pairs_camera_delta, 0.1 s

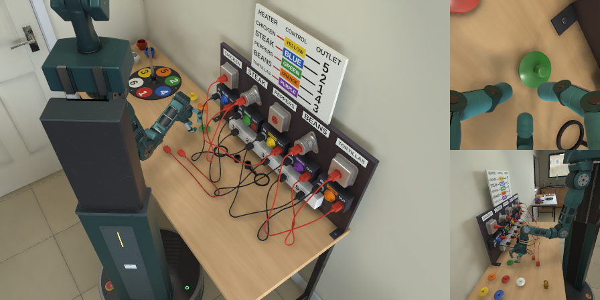R -146 -125 1804, 41 41 81, 82 23 -53, 32, tips 0 -24 152, 21 12 152, -22 12 152. Base. Camera 1308, 1 -68 -73

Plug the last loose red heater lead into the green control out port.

position x=-15 y=-4 z=-10 rotation rx=+2.0 ry=-1.8 rz=+0.3 grip=+5 thumb thumb_x=+0 thumb_y=-4 thumb_z=+0 index index_x=+3 index_y=+2 index_z=+0 middle middle_x=-3 middle_y=+2 middle_z=+0 | base forward=+0 left=+0 turn_left=+0.0
